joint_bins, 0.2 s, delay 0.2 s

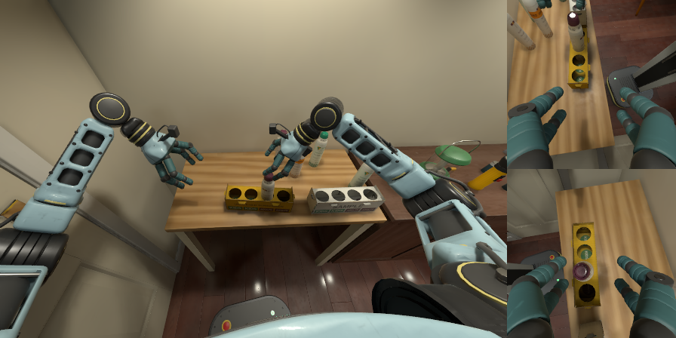R joints 48 51 -38 111 84 -85 65, 485 -153 219, 17 49 -86, 95 -33 0, 68, tips 19 -41 131, 19 43 131, -19 42 131, -19 -42 131. L joints 58 30 -38 88 91 -103 31, 491 98 244, -17 -55 -82, -95 30 0, 76, tips 19 46 131, 19 -46 132, -19 -46 131, -19 46 131. Torso joints 718. Base. Head -12 48. Camera 131 -16 617, 65 -14 -75, -21 -98 0

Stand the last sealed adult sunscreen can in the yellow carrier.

131 134 133 112 128 126 123 125 128 133 127 128 122 127 128 122 127 128 134 127 128 128 128 128 128 128 128 174 128 128 128 128 128 128 128 128 128 128 128 128 128 128 128 128 128 128
